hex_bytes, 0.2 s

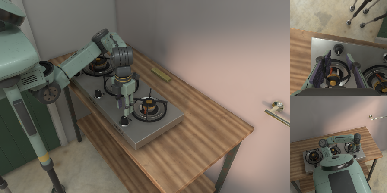R -83 686 728, -2 100 -3, -74 0 67, 44. Base. Camera 840, 1 65 76, 100 -1 0

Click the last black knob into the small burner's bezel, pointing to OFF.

7FA80074780A7AF7FF962800800800
